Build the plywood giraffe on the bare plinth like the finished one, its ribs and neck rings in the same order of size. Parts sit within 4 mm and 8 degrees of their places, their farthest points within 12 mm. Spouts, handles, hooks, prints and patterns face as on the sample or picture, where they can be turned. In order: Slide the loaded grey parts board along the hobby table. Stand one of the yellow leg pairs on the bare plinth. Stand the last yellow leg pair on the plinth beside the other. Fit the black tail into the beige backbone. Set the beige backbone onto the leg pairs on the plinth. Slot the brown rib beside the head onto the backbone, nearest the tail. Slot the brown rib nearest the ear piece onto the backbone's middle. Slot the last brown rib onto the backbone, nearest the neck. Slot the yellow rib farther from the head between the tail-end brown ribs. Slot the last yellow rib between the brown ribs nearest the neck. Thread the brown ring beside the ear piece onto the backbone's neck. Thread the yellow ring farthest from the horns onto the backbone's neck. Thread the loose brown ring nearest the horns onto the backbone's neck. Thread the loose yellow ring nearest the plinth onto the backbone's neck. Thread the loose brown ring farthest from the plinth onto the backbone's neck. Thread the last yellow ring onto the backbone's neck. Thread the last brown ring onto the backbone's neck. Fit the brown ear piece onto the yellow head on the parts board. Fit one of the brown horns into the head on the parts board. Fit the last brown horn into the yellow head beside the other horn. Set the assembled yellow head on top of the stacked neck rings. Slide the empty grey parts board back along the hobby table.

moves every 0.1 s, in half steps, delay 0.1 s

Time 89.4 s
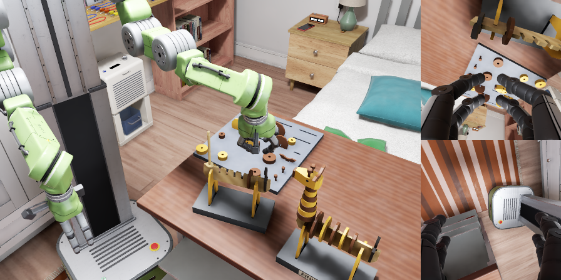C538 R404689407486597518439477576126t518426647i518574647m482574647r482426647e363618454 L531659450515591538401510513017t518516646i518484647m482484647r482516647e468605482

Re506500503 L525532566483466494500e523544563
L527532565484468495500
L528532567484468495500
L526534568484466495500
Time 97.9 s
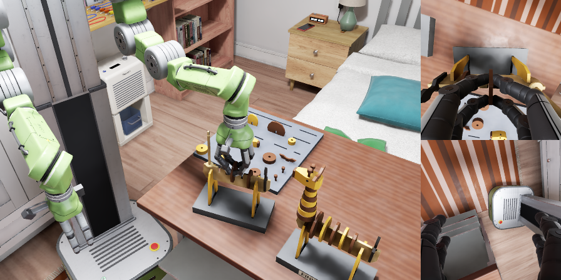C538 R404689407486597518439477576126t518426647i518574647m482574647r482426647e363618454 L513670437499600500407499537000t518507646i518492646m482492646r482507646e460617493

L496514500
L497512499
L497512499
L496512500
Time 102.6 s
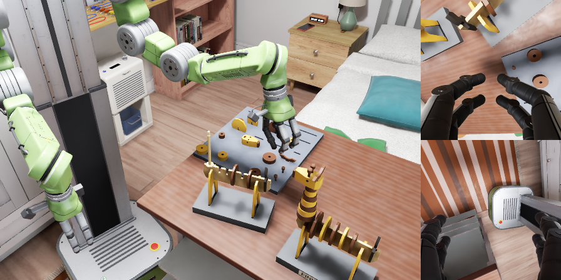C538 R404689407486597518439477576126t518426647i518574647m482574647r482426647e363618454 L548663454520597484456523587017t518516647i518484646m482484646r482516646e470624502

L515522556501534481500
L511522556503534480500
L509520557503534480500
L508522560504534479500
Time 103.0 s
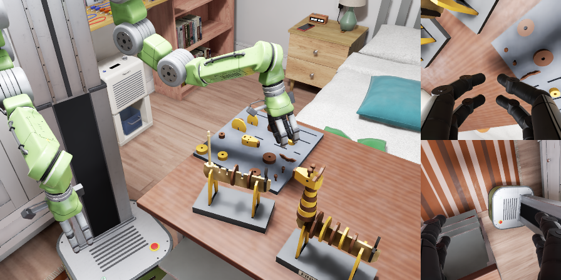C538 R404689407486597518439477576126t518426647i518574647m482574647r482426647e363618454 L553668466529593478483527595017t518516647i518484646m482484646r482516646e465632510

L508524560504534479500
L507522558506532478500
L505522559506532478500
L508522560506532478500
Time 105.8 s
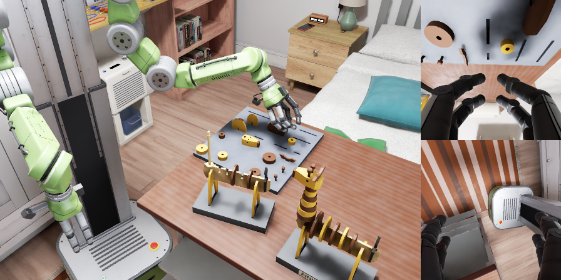C538 R404689408486597518439477575126t518426647i518574647m482574647r482426647e363618455 L564683504551577462559500581017t518516647i518484646m482484646r482516646e451646529

B452511500
B450511500
B456510500
B469507500
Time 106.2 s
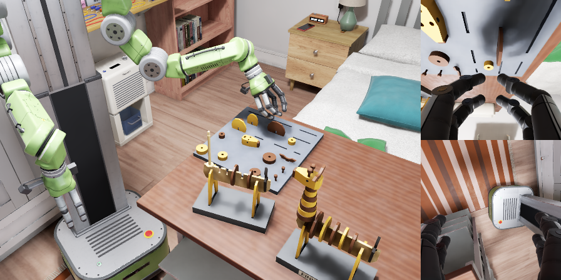C538 R393688429486597517439478576126t518426647i518574647m482574647r482426647e354618473 L554682525552576462559501581017t518516647i518484646m482484646r482516646e442646546

B487503500
hold
hold
hold
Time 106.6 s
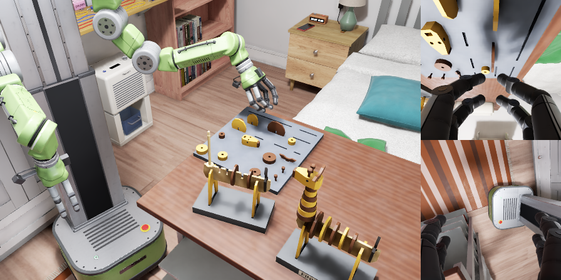C538 R388689434487598518438478576126t518426647i518574647m482574647r482426647e352618478 L549681530552576462559500581017t518516647i518484646m482484646r482516646e441645554

hold
hold
hold
hold
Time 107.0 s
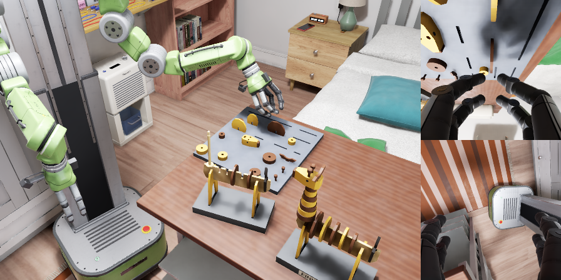C538 R393689433485597518439477576126t518426647i518574647m482574647r482426647e352618478 L553683529551577462559501581017t518516647i518484646m482484646r482516646e442645553

hold
hold
R507506492 L507516492
R507504496 L510526494
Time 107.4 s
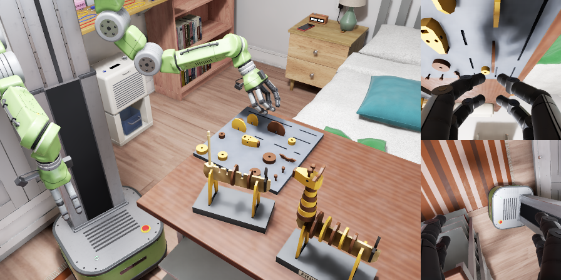C538 R390689433486597518439477576126t518426647i518574647m482574647r482426647e352618478 L550682529552577462559500581017t518516647i518484646m482484646r482516646e441645554

L510534494
L504538495
L499530494
L497516495
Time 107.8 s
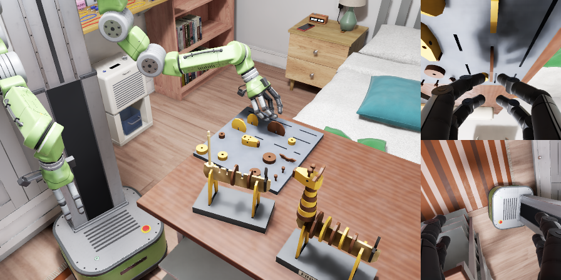C538 R391689433486597518439477576126t518426647i518574647m482574647r482426647e352618478 L553689529551577462559501581017t518516647i518484646m482484646r482516646e442646553

L495508496
hold
hold
hold
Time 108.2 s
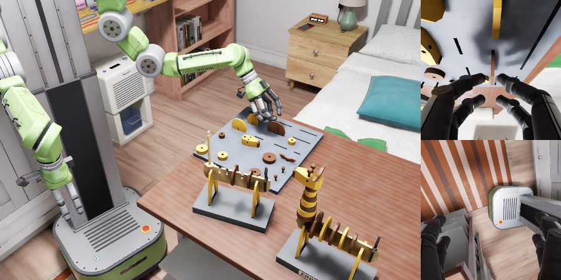C538 R390689433486597518439477576126t518426647i518574647m482574647r482426647e351618479 L552690528552577462559500581017t518516647i518484646m482484646r482516646e442646553

hold
hold
L502502495
L503502494
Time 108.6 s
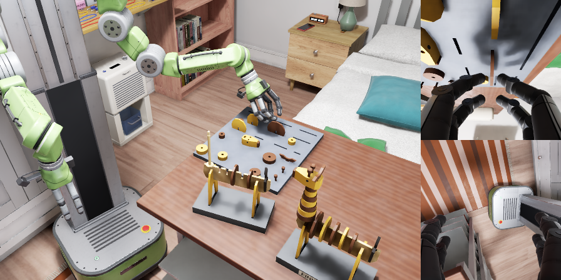C538 R391689433486597518439477576126t518426647i518574647m482574647r482426647e352618478 L552690529552577462559500581017t518516647i518484646m482484646r482516646e442646553

L503504494
hold
hold
L494498501
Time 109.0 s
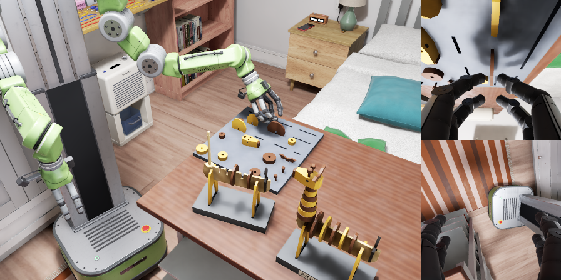C538 R391689433486597518439477576126t518426647i518574647m482574647r482426647e352618478 L553691528552577462559500581017t518516647i518484646m482484646r482516646e443646553

L491498505502498499500
L493514504
L496532497500500500500
L498542497
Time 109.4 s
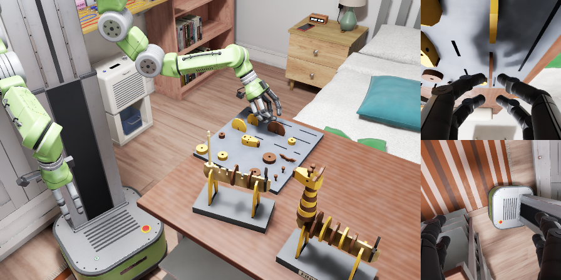C538 R391689433486597518439477576126t518426647i518574647m482574647r482426647e352618478 L552692529552577463558500581017t518516647i518484646m482484646r482516646e441647553

L500540496t500497500i500502500m500502500r500498500
L500530496t500494500i500505500m500505500r500496500
L498520497r500496500
Lt500494500i500505500m500505500r500496500
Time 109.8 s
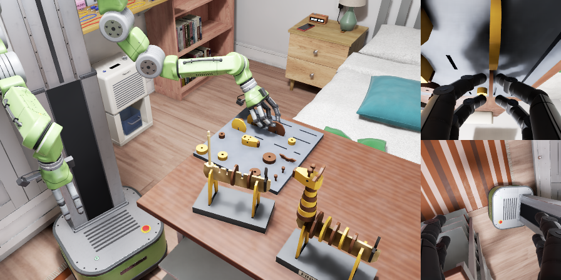C538 R391689433486597518439477576126t518426647i518574647m482574647r482426647e352618478 L552699529552577462559500581010t518512647i518487647m482487647r482514646e441647553

Lt500494500i500505500m500505500r500495500
Lt500494500i500505500m500505500
L500502496t500500499i500501500m500501500r500495500
Lr500498500
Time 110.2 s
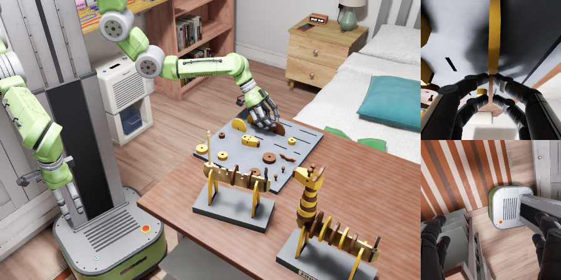C538 R391689433486597518439477576126t518426647i518574647m482574647r482426647e352618479 L552700529552577462559500581003t518508648i518490647m482490647r482510647e441648553

L500500496t500488494i500515493m500514493r500488494
L500490496t500478490i500527485m500527485r500476486
L500474496t500473485i500535477m500535477r500468478
L494454490503504501500m500534478r500469480
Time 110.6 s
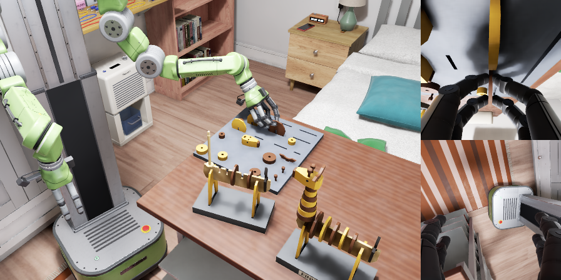C538 R391689433486597518439477576126t518426647i518574647m482574647r482426647e352618478 L552698529552577462559500581000t518507647i518491646m482492646r482507646e441648553

L487440477504508503500
L477444455506518503500
L466456434510530506500m500533479
L459464422511536508500
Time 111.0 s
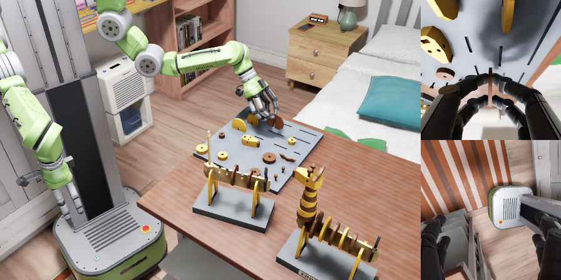C538 R390689433486597518439477576126t518426647i518574647m482574647r482426647e352618478 L548686523547579461566498575000t519506646i518491646m482492646r482507645e441646553

L457466419509538509500
L457470419507538508500
L457470419506540506500
L457470419506540506500
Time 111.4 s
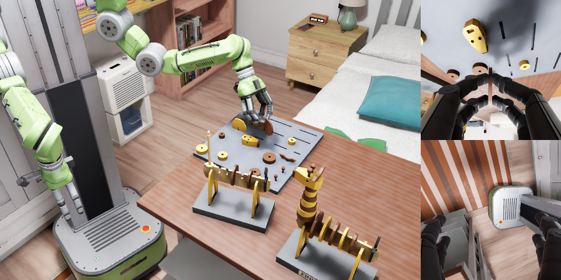C538 R391689433486597518439477576126t518426647i518574647m482574647r482426647e352618478 L539679507532583455584497555000t519506646i518491646m482492646r482507645e444643549

L457470419503540505500
L457468419500540504500
L457468419498540505500
L457470419498540505500
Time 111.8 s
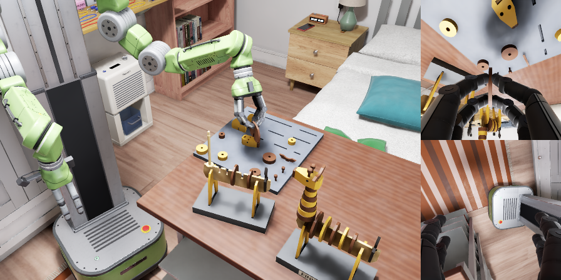C538 R391689433486597518439477576126t518426647i518574647m482574647r482426647e352618479 L529672490516585450596499528000t519506646i518491646m482492646r482507645e448640544

L457470419497540504500
L458472420495540503500
L458472420492538502500
L458470420489538501500
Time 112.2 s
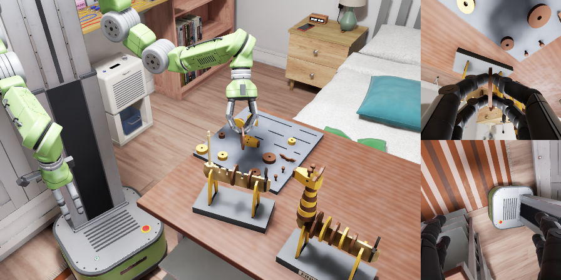C538 R391689433486597518439477576126t518426647i518574647m482574647r482426647e352618479 L519665474498584446600501499000t519506646i518491646m482492646r482507645e452635538

L459470422489538501500
L462472427489534501500
L465474433489530501500
L471476448491524500500
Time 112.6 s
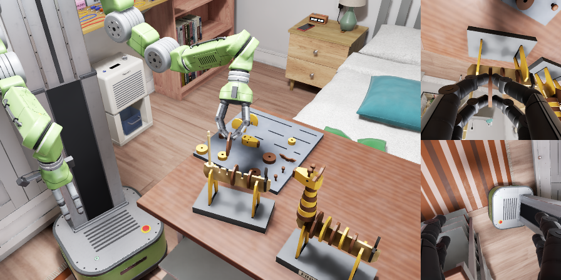C538 R391689433486597518439477576126t518426647i518574647m482574647r482426647e351618479 L510658458483579442596501473000t519506646i518491646m482492646r482507645e457631531

L479478459493518499500
L485494465
L487512468498502501500
L491522475
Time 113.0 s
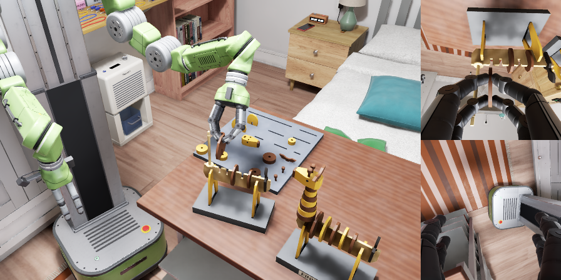C538 R391689433486597518439477576126t518426647i518574647m482574647r482426647e351618479 L506655450477577441593499463000t519506646i518491646m482492646r482507645e458628526

L495524482
L498522488
L499516489
hold
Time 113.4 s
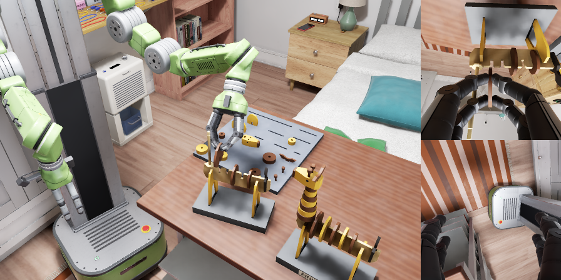C538 R391689433486597518439477576126t518426647i518574647m482574647r482426647e351618479 L505658447477577440593500463000t519506646i518491646m482492646r482507645e458629525

hold
hold
L501506497t500476486i500535477
L503512496500502500500
L504514495500504500500
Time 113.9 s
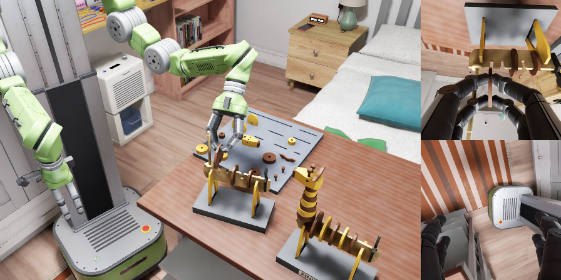C538 R391689433486597518439477576126t518426647i518574647m482574647r482426647e351618479 L504659447477577440593499463000t519506646i518491646m482492646r482507645e457629525

L504514495500504500500
L503516496
L501516497
L500514496
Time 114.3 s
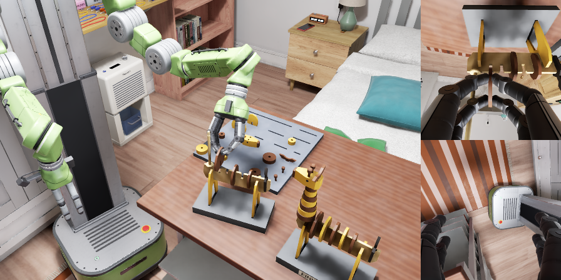C538 R391689433486597518439477576126t518426647i518574647m482574647r482426647e351618479 L505662447475577441592500461000t519506646i518491646m482492646r482507645e458629525

L500514496502500499500
L500512496
L498510497
L499512498
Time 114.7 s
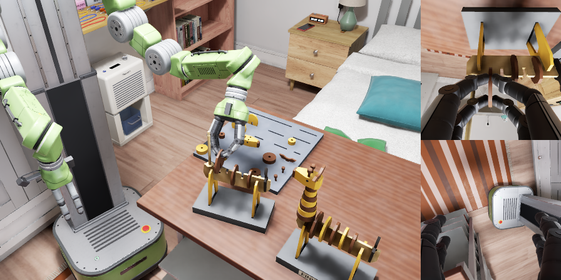C538 R391689433486597518439477576126t518426647i518574647m482574647r482426647e351618479 L505664446476577441592499461000t519506646i518491646m482492646r482507645e458630525

L501516497
L500520496
L500520496
L500520496
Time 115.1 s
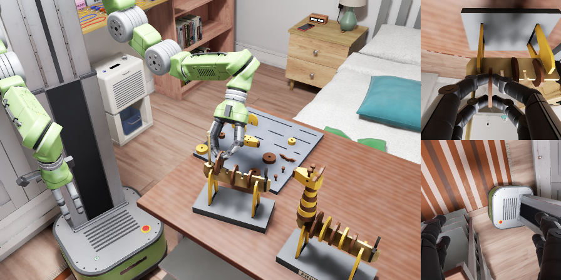C538 R391689433486597518439477576126t518426647i518574647m482574647r482426647e351618479 L505666447476577441592499461000t519506646i518491646m482492646r482507645e458630525

L500518496i500536476
L499518498
L499518498
L498520497
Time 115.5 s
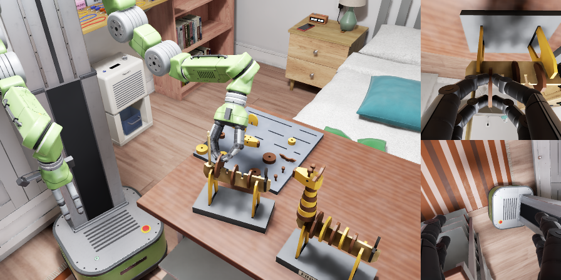C538 R391689433486597518439477576126t518426647i518574647m482574647r482426647e352618479 L505668447476577441592499461000t519506646i518491646m482492646r482507645e458631525

L500520496
L500520496
L499518498
L499518498
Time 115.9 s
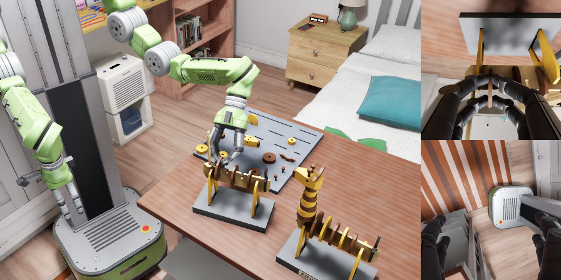C538 R391689433486597518439477576126t518426647i518574647m482574647r482426647e351618479 L505671447476577441592499461000t519506646i518491646m482492646r482507645e457632525

L498520497
L498520497
L498516497
L499516498
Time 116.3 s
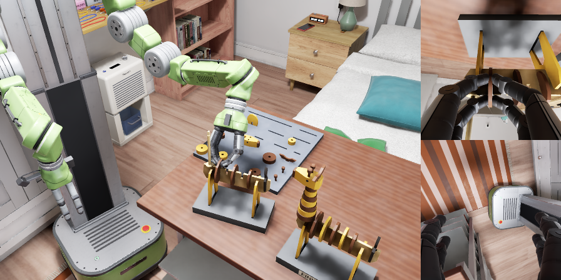C538 R391689433486597518439477576126t518426647i518574647m482574647r482426647e351618479 L505673447476577441592499461000t519506646i518491646m482492646r482507645e457633525

L499518498
hold
L498520497
hold
hold
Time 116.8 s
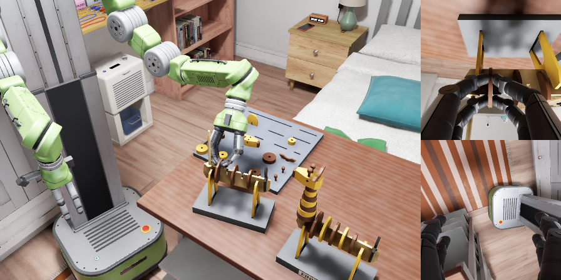C538 R390689433486597518439477576126t518426647i518574647m482574647r482426647e352618478 L505673447476576440592499461000t519506646i518491646m482492646r482507645e457633526

L498512497
L501504497t500482490i500528483m500525486r500476487
Lt500494497i500511495m500509496r500491496
L500504496t500501500i500499500m500499500r500501500
Lt500501500i500499500r500501500
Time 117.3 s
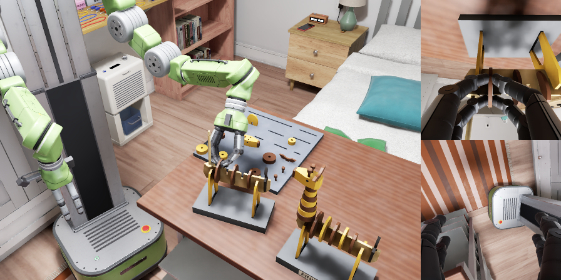C538 R391689433486597518439477576126t518426647i518574647m482574647r482426647e352618478 L505673447476577441592499461000t518507647i518491647m482492646r482507645e457632525

Lt500501500i500499500m500499500r500501500
Lt500502500i500498500m500499500r500502500
Lm500498500
Lt500502499r500502499
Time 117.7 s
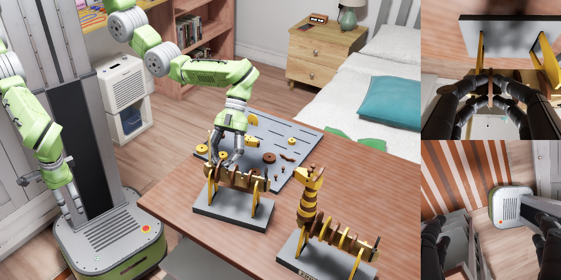C538 R391689433486597518439477576126t518426647i518574647m482574647r482426647e351618479 L505673447476577441592499461006t518510647i518488647m482490646r482511646e457632525

Lm500497500
L501504497r500501500
Lm500497500r500498500
Lt500499500
Lm500499500r500498500
L501502497m500501500
L502500499
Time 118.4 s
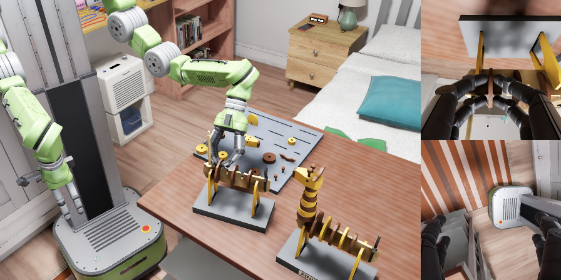C538 R391689433486597518439477576126t518426647i518574647m482574647r482426647e351618479 L505673447476577441592499461007t518511646i518488647m482487645r482510645e457632525

L502494503m500502500
L505488509
L508480514
L510474517t500504500i500498499m500498500r500502500
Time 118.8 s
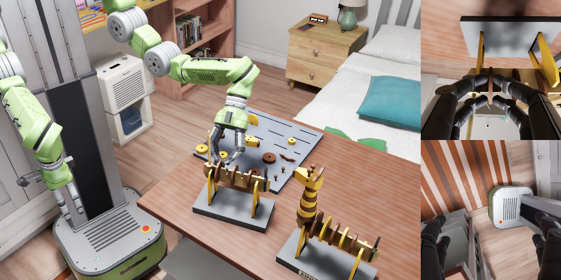C538 R391689433486597518439477576126t518426647i518574647m482574647r482426647e351618479 L506671448476577441592499461007t518510646i518488647m482489645r482510646e457632526

L507472512t500506501i500496500m500496501r500505501
L503474505m500496501r500505501
L506482515505494502500m500497501r500504501
L513490532509486504500t500501500i500499500
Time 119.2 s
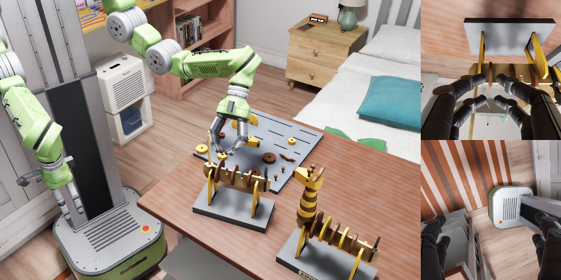C538 R391689433486597518439477576126t518426647i518574647m482574647r482426647e351618479 L507664452476577441592499461015t518516647i518485647m482486646r482514646e458631527

L520502553515478506500
L526512568517472506500m500499500r500501500
L527522577519468505500
L527526577518466504500
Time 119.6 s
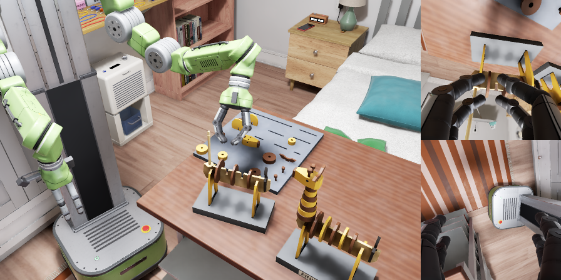C538 R391689433486597518439477576126t518426647i518574647m482574647r482426647e351618479 L511664463482582445597505476017t518516647i518484647m482484647r482516647e457631531

L529526576518466504500
L529526576516466505500
L529526576515466503500
L528528578515466503500
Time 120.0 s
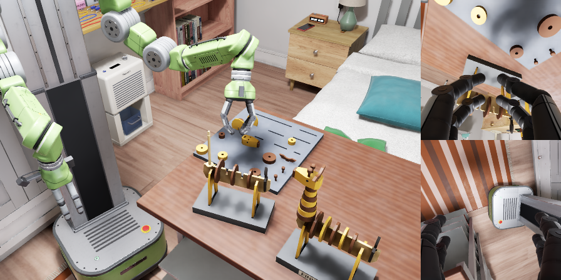C538 R391689433486597518439477576126t518426647i518574647m482574647r482426647e352618479 L518668480492587452599510502017t518516647i518484647m482484647r482516647e453633538

L529526577514464501500e493514533
L529526577513464499500e492516532
Re496498514 L527528577512464500500e494516531
L527526577511464499500
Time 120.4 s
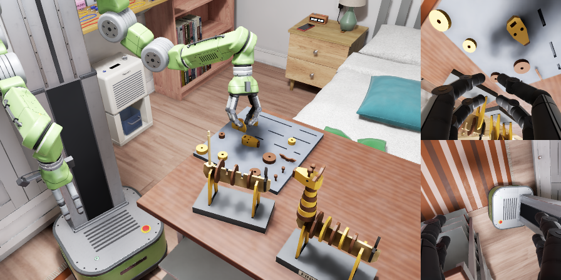C538 R391689433486597518439477576126t518426647i518574647m482574647r482426647e351619479 L524674498503592460595509529017t518516647i518484647m482484647r482516647e450636543

L527526577511464499500
L529526576510464497500
L529526576507462496500
L527526577507462496500
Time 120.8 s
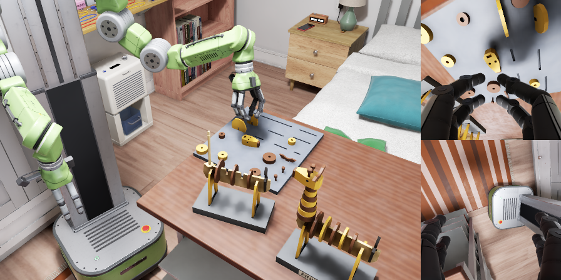C538 R391689433486597518439477576126t518426647i518574647m482574647r482426647e351618479 L531679516513594468584506554017t518516647i518484647m482484647r482516647e448639548

L527524572506464494500
L524522564504468495500
L519520551503474496500
L513518539503480496500
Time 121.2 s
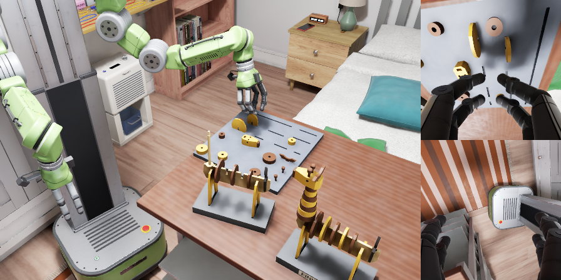C538 R391689433486597518439477576126t518426647i518574647m482574647r482426647e352619479 L537684532523594476567502574017t518516647i518484647m482484647r482516647e446641552

L508516523503488496500
L504514511501494497500
L501508502502496499500
hold
